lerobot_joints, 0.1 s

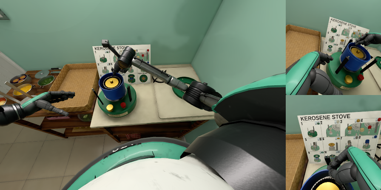R joints 42 23 -47 100 22 -77 98, 555 -18 227, 17 58 -80, 82 -53 -21, 0, tips 14 41 124, 24 49 125, 6 53 125, -10 43 56, -22 42 51. L joints -5 29 17 115 79 -78 19, 401 218 242, -15 -79 -59, -99 11 10, 96, tips 15 12 123, 21 -106 124, 4 -106 125, -13 -107 122, -28 -104 102. Torso joints 380. Base. Head -20 54. Camera 77 -25 627, 54 -20 -82, -34 -94 1
{"right_j1.pos": 41.6, "right_j2.pos": 23.4, "right_j3.pos": -47.4, "right_j4.pos": 99.5, "right_j5.pos": 22.1, "right_j6.pos": -76.6, "right_j7.pos": 97.8, "right_grip.pos": 0, "right_thumb_x.pos": 13.7, "right_thumb_y.pos": 40.7, "right_thumb_z.pos": 123.7, "right_index_x.pos": 23.7, "right_index_y.pos": 48.8, "right_index_z.pos": 125.2, "right_middle_x.pos": 6.3, "right_middle_y.pos": 53.3, "right_middle_z.pos": 124.9, "right_ring_x.pos": -10.1, "right_ring_y.pos": 43.4, "right_ring_z.pos": 55.7, "right_little_x.pos": -21.9, "right_little_y.pos": 41.7, "right_little_z.pos": 50.7, "left_j1.pos": -5.3, "left_j2.pos": 28.5, "left_j3.pos": 16.7, "left_j4.pos": 114.9, "left_j5.pos": 78.8, "left_j6.pos": -77.9, "left_j7.pos": 18.7, "left_grip.pos": 100, "left_thumb_x.pos": 15.1, "left_thumb_y.pos": 12.0, "left_thumb_z.pos": 123.1, "left_index_x.pos": 21.1, "left_index_y.pos": -105.7, "left_index_z.pos": 124.2, "left_middle_x.pos": 4.0, "left_middle_y.pos": -106.2, "left_middle_z.pos": 125.3, "left_ring_x.pos": -12.5, "left_ring_y.pos": -106.9, "left_ring_z.pos": 121.5, "left_little_x.pos": -28.1, "left_little_y.pos": -104.4, "left_little_z.pos": 102.2, "t1.pos": 379.6, "forward.pos": 0.0, "left.pos": 0.0, "turn_left.pos": 0.0, "pan.pos": -20.0, "tilt.pos": 54.0}

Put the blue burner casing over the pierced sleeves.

{"right_j1.pos": 41.1, "right_j2.pos": 23.2, "right_j3.pos": -47.5, "right_j4.pos": 98.8, "right_j5.pos": 21.8, "right_j6.pos": -75.8, "right_j7.pos": 97.8, "right_grip.pos": 0, "right_thumb_x.pos": 27.4, "right_thumb_y.pos": 89.8, "right_thumb_z.pos": 85.7, "right_index_x.pos": 14.7, "right_index_y.pos": 21.7, "right_index_z.pos": 109.1, "right_middle_x.pos": 3.9, "right_middle_y.pos": 27.4, "right_middle_z.pos": 106.9, "right_ring_x.pos": -10.2, "right_ring_y.pos": 43.7, "right_ring_z.pos": 55.5, "right_little_x.pos": -21.2, "right_little_y.pos": 40.8, "right_little_z.pos": 51.3, "left_j1.pos": -5.3, "left_j2.pos": 28.5, "left_j3.pos": 16.7, "left_j4.pos": 114.9, "left_j5.pos": 78.8, "left_j6.pos": -77.9, "left_j7.pos": 18.7, "left_grip.pos": 100, "left_thumb_x.pos": 15.0, "left_thumb_y.pos": 12.0, "left_thumb_z.pos": 123.1, "left_index_x.pos": 21.1, "left_index_y.pos": -105.6, "left_index_z.pos": 124.2, "left_middle_x.pos": 4.0, "left_middle_y.pos": -106.2, "left_middle_z.pos": 125.3, "left_ring_x.pos": -12.6, "left_ring_y.pos": -106.9, "left_ring_z.pos": 121.5, "left_little_x.pos": -28.1, "left_little_y.pos": -104.4, "left_little_z.pos": 102.2, "t1.pos": 379.6, "forward.pos": 0.0, "left.pos": 0.0, "turn_left.pos": 0.0, "pan.pos": -20.0, "tilt.pos": 54.0}
